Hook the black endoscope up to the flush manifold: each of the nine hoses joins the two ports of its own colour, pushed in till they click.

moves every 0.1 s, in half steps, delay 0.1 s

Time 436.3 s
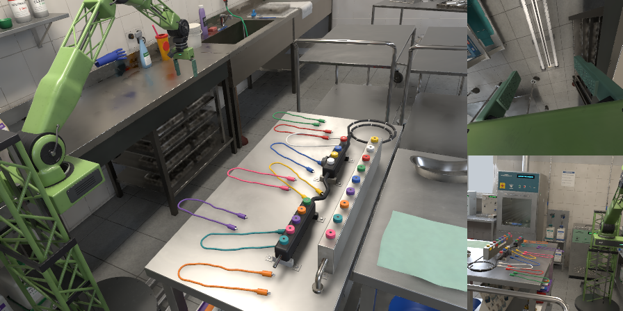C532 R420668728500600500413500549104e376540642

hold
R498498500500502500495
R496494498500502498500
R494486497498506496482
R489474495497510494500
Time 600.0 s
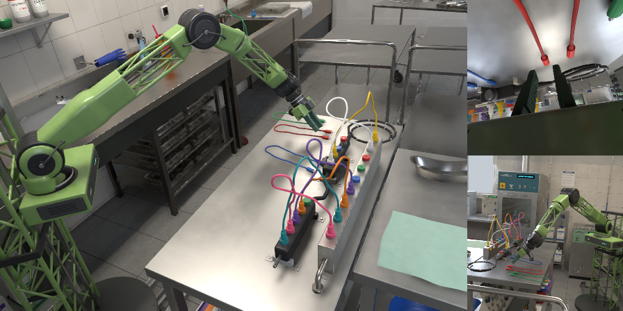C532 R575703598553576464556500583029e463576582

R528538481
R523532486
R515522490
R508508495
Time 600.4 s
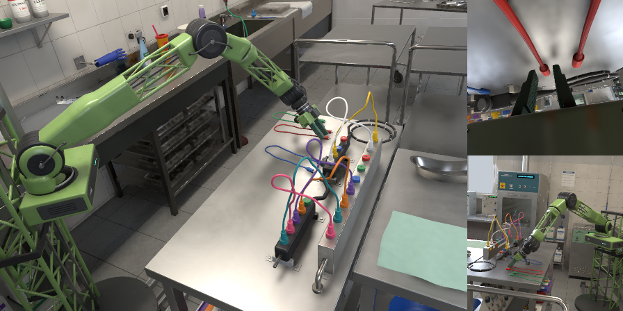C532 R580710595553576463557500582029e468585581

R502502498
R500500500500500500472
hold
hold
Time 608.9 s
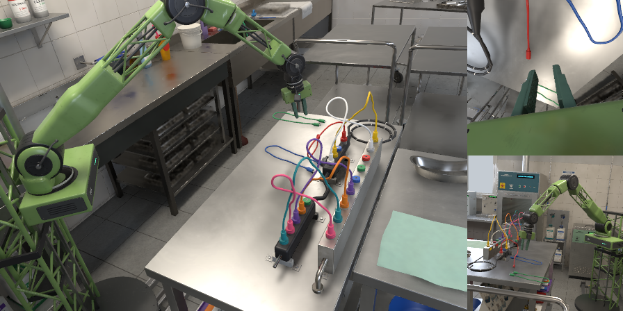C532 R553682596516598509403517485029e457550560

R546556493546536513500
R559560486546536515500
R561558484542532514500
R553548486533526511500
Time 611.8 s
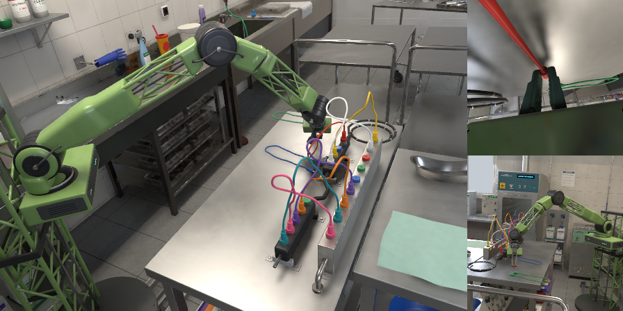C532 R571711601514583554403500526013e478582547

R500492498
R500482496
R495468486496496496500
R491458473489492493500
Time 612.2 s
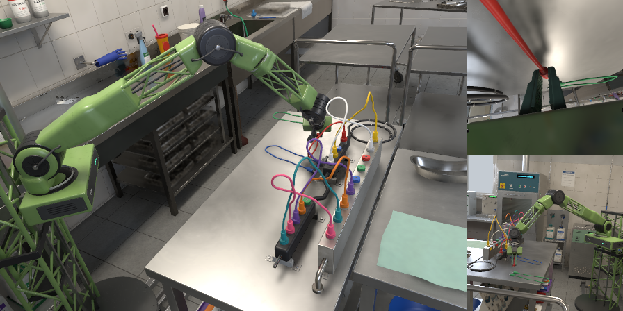C532 R571709600515583554403500526013e478580547

R483446452479484490500
R475444430470476485500
R469446413461466478500
R466450401455458475500
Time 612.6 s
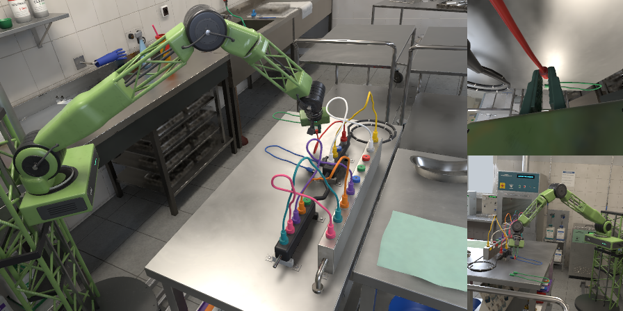C532 R568699590516588544402511514013e472568544

R463452395453454475500
R463452393455454477500
R463450393455452477500
R463450395458450478500
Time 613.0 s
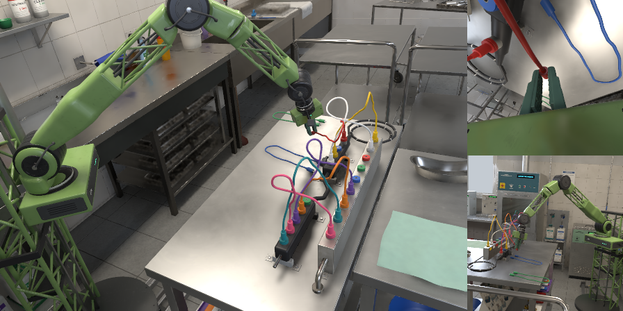C532 R559687566524595518409529471012e463550539

R463450397460450480500
R465450397462450482500
R469452399464450482500
R479454400468452481500
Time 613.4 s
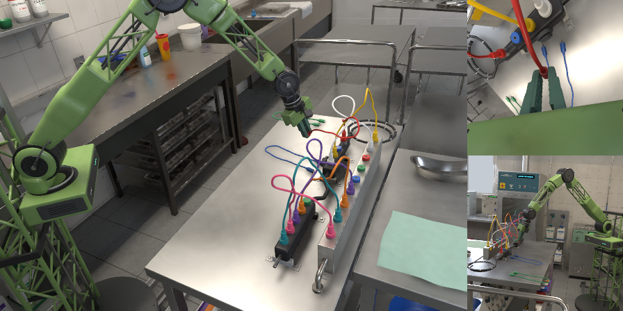C532 R552676543535594502432527432013e452535532

R504460407476458478500
R533466412481466476500
R562474417489472471500
R582478423494474466500
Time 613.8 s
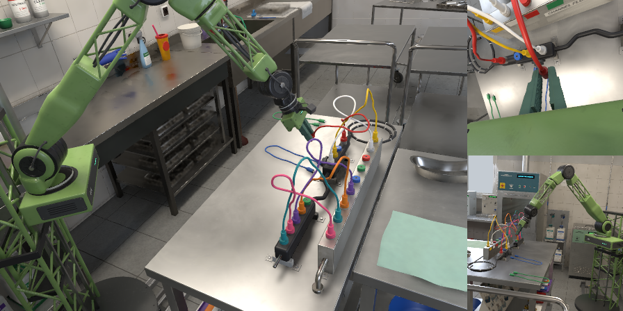C532 R555668524551586499460522411013e446527521

R595482430496472464500
R601484443494466464500
R603494467485458469500
R602508491475454474500
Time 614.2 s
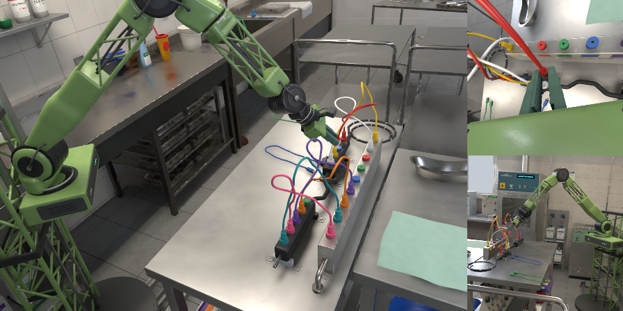C532 R574665510569572509488524404013e452532508

R596520512472454479500
R583528522472458483500
R560532520481472488500
R540532514489484493500
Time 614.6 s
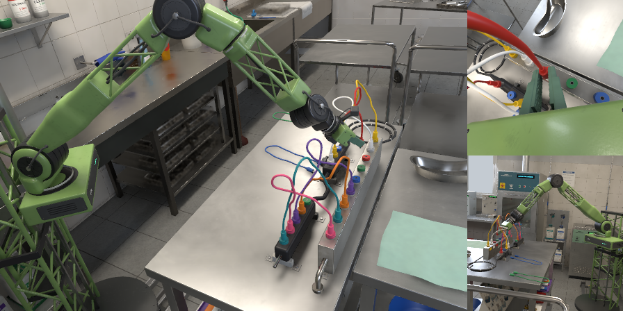C532 R593670512574565519522504402013e463546504

R523524508494494497500
R512516503498498498500
R502508502
hold
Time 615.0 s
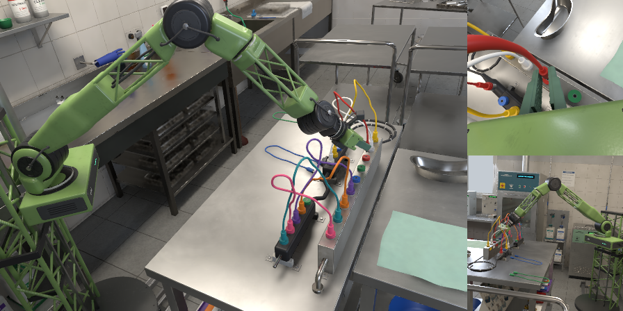C532 R597674514574564520526500404013e467553505

hold
hold
hold
hold
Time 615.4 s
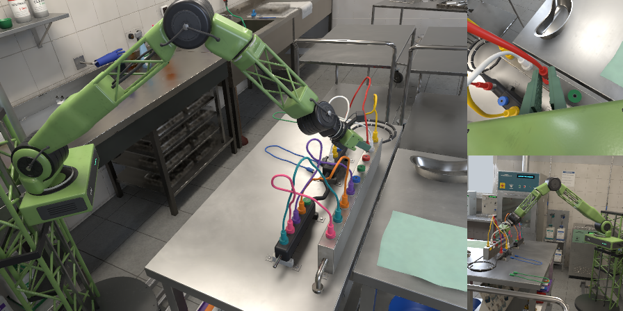C532 R597674514574564520526500403013e468553505

hold
hold
hold
hold
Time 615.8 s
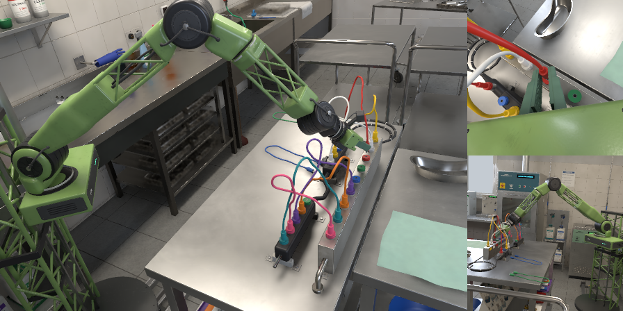C532 R597674514574564520526500403013e468553505

hold
hold
hold
hold
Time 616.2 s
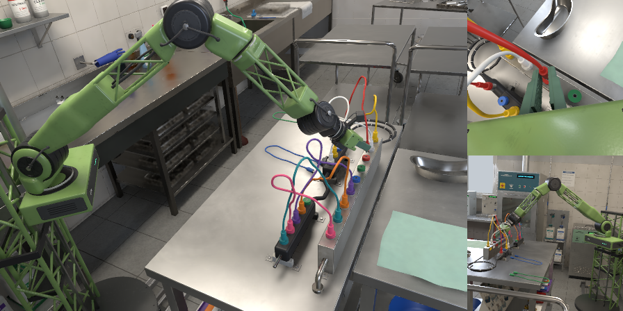C532 R597674514574564520526500403013e468553505

hold
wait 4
R500508502
R500516502500500502500
R500518502
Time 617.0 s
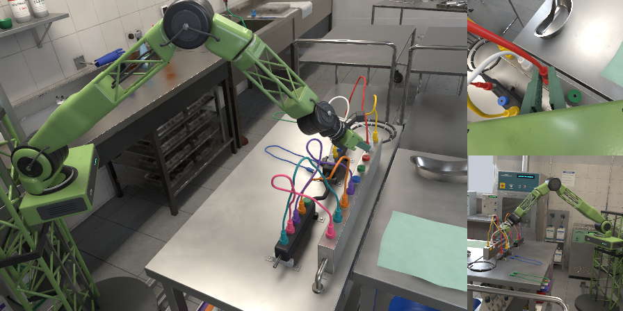C532 R597675514574564520526500403013e468554505

R500514502
R500516500
R500522500
R500526500
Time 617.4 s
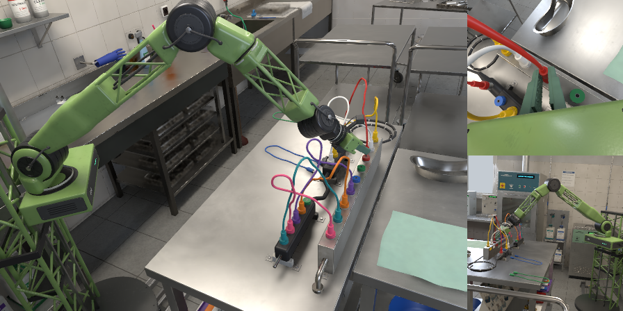C532 R597679514574564520526500403013e469556505

R500532500
R500542500
R500550500
R500550500
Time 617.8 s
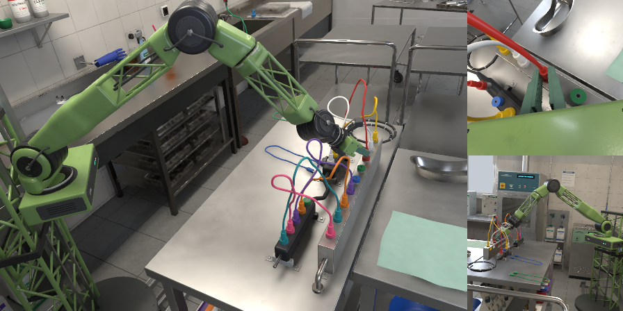C532 R597680514575562521526500404012e470558505

hold
hold
R500522498
R498504498
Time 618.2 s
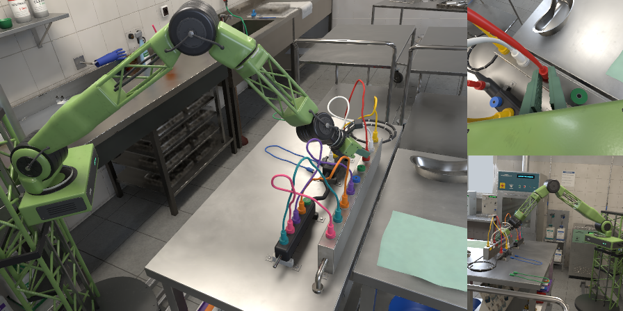C532 R597681514576562521526500404013e471558505

R498500498
hold
hold
R500500500500500500500
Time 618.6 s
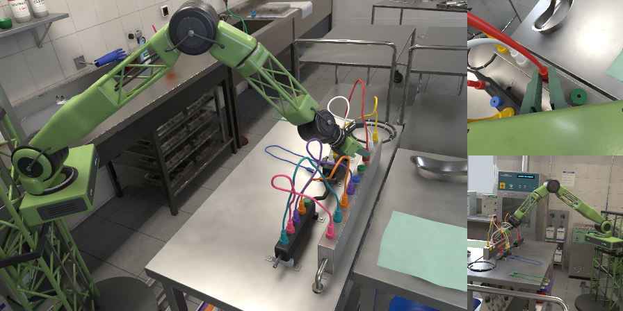C532 R598681514574564520526500404013e470558505

hold
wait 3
R500500498500500500515
hold
hold
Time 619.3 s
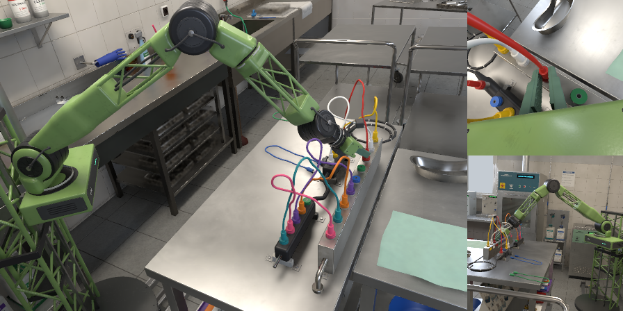C532 R598681514574564520526500404017e470558505

hold
hold
hold
R496496498
R487490495498500502500
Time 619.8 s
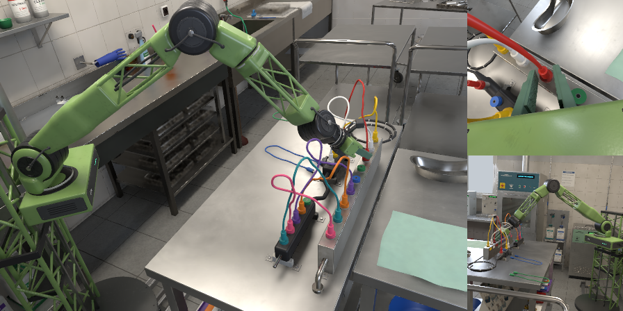C532 R597681514574564520526500404028e470558505

R473478491
R458464486
R442452486504504502500
R432448489509510505500
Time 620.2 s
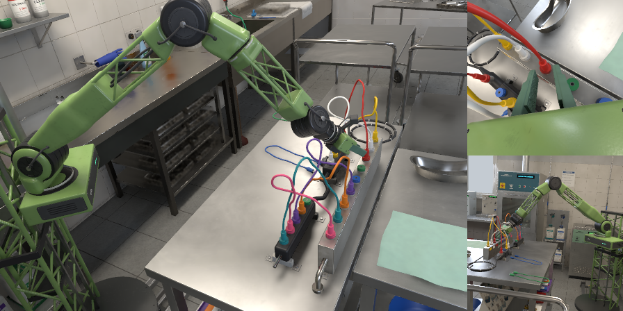C532 R592677512574565520526500404028e466551504

R429456497517518510500
R431470509530530515500
R434486521538540520500
R439498529545546523500
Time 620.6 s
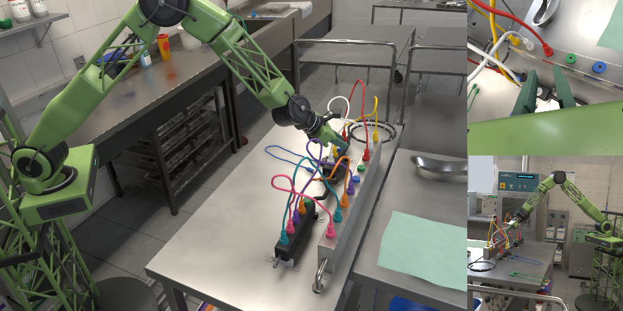C532 R575667512572567518508518402028e456538504

R441502534547550525500
R441504536545552525500
R444504544541552524500
R452510557539552524500
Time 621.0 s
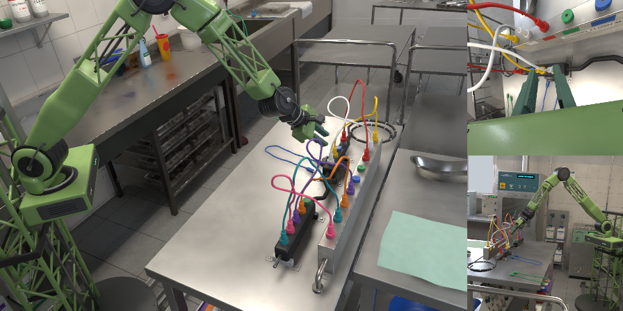C532 R562667519566574516467547418028e450530509

R463514572535546523500
R473514583530540521500
R479516589526538517500
R484520594518540518500
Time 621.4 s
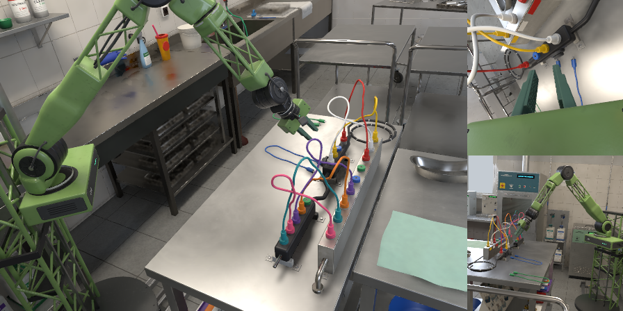C532 R555669535559580515436557448028e447528519

R484520598512540519500
R485518592510538517500
R486516580509534511500
R488514574511530509500
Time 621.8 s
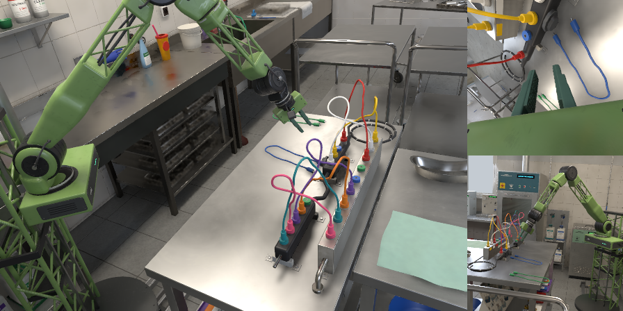C532 R552673556552585506418551475028e447530535

R488514576513532507500
R489516584513538507500
R489520592513544507500
R496522595515550505500
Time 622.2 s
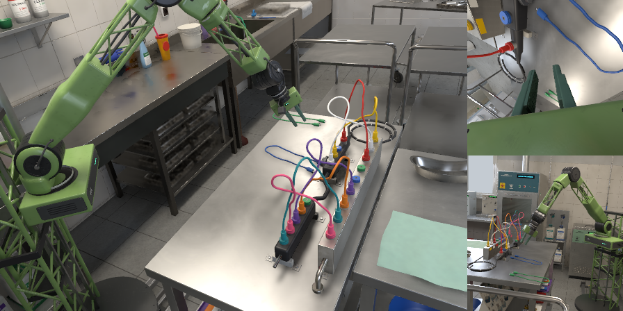C532 R549677573548588501412548503028e447533548

R503524590516556502500
R514528581520562500500
R526528572522566498500
R531528565524568496500
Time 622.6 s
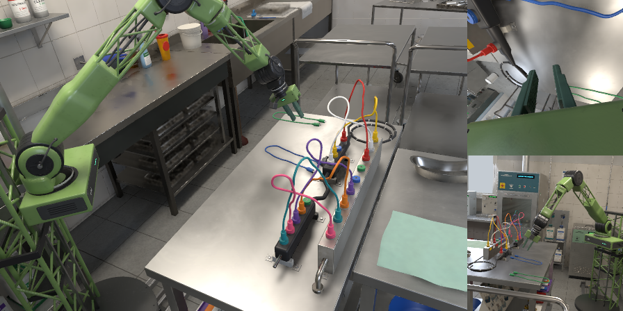C532 R551682591545589492423543546028e449541564

R531530563523568494500
R531530561525568491500
R531530563525568489500
R531528563525568487500
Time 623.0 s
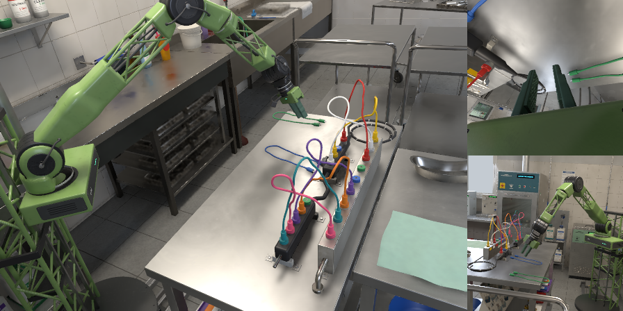C532 R558689605544589486459534585028e453553575

R529528565525568485500
R531528561525570485500
R531530561526568483500
R528528557524562483500
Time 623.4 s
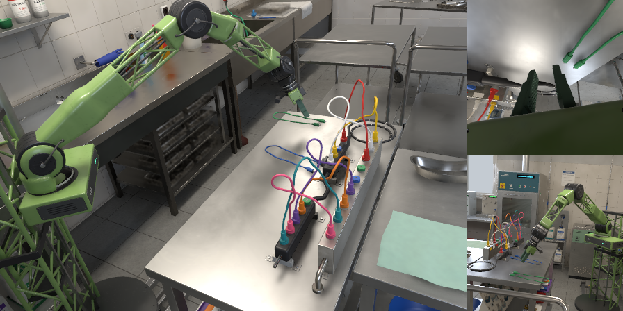C532 R565695619543588479511518598028e457567586

R524522552520556484500
R518516538517542486500
R512512523511526491500
R507504509506512495500
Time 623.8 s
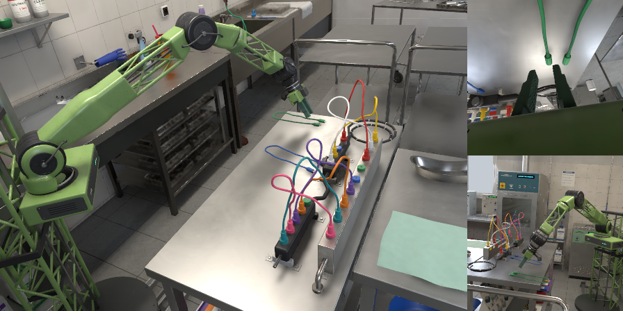C532 R569699629544586475547502588028e459580594

hold
hold
hold
R508512497500502498500
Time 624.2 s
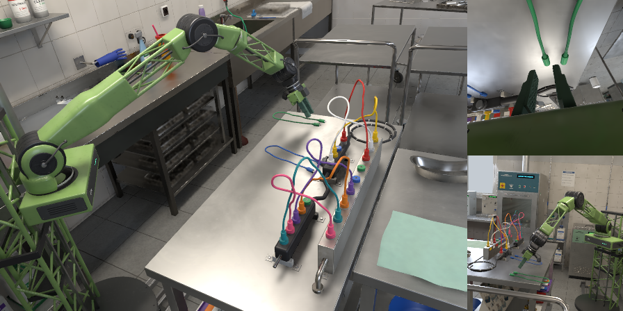C532 R570700630544586475550500587028e459582595

R518526496500504498500
R523542492498504498500
R525546489
R521540490
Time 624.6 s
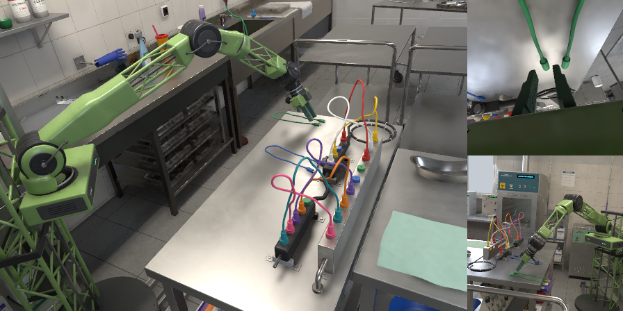C532 R573706628544585473552500586028e462588595

R515526490
R508512495
hold
hold
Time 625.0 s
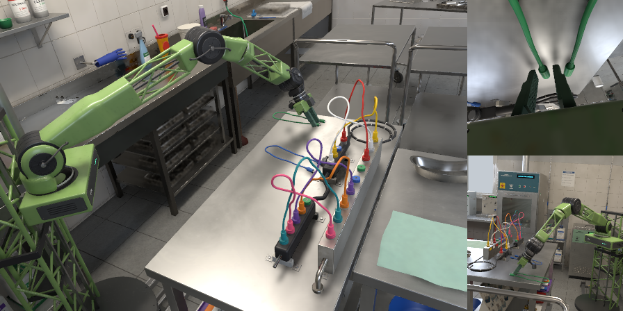C532 R576711627544585473552500586028e464594595

R498498500500500500472
R500500500
hold
hold
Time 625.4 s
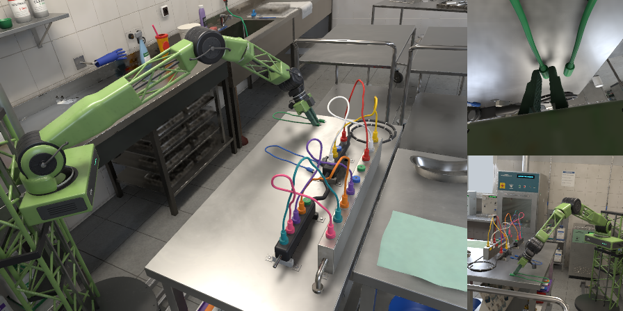C532 R576711627545585473552500586015e464594595

hold
hold
hold
hold
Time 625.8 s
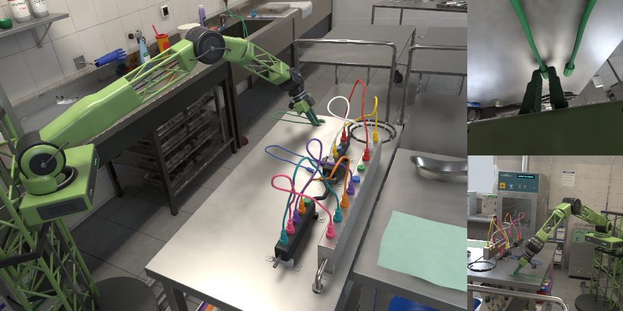C532 R576711627545585473552500586014e464594595

hold
hold
R500500502
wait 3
R498490500
R496480498
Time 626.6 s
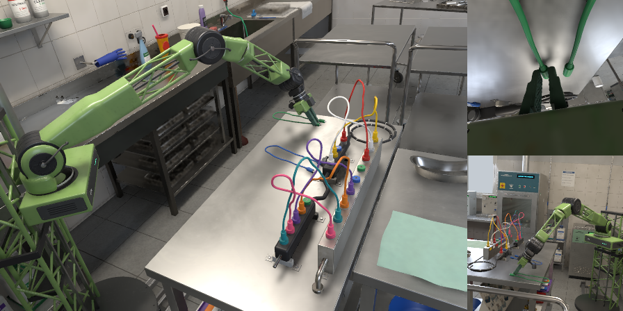C532 R576711627544585473552500586014e464595595

R491464489496496502500
R485452473491490507500
R473444449481480512500
R462442426472470519500
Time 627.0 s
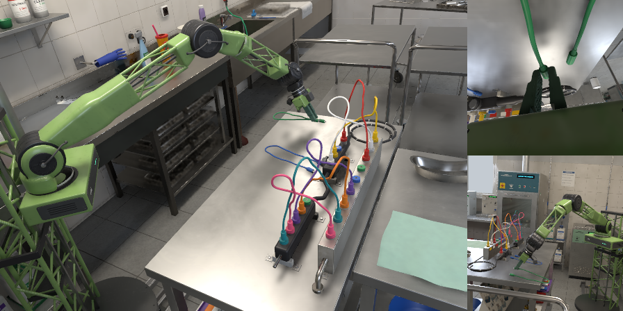C532 R574703623543585471547506588014e463588593

R456444406464464524500
R453448396461460526500
R450450391461458528500
R450448391461458530500
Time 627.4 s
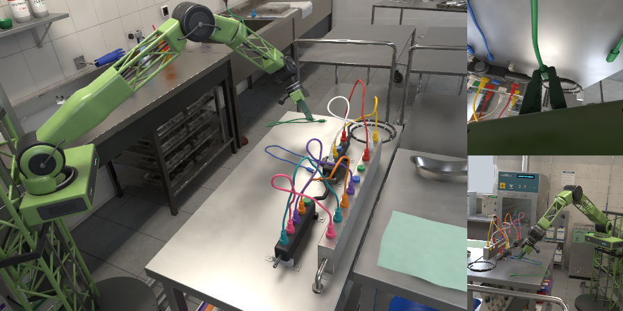C532 R564691603539583461517535592014e459570585

R450448391463460532500
R450448391463460534500
R450448391463460534500
R451450393465460534500
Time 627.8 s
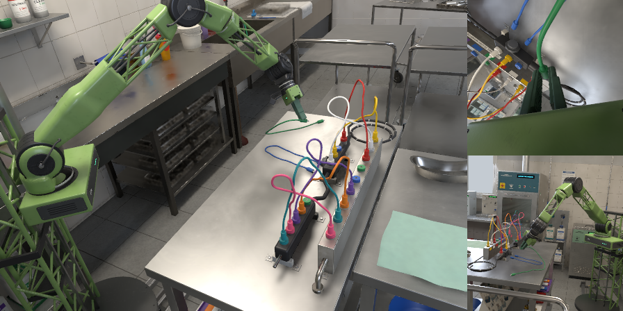C532 R553680579534580450478558578013e454555575

R454456388468464536500
R460464386468466536500
R470478383468470536500
R477492380470474537500
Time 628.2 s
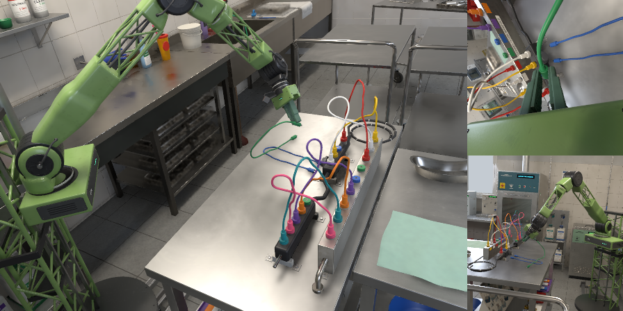C532 R544671555529575440444564553013e450543564

R485504375472478537500
R488512370472482537500
R489514372474482537500
R491514374476482539500
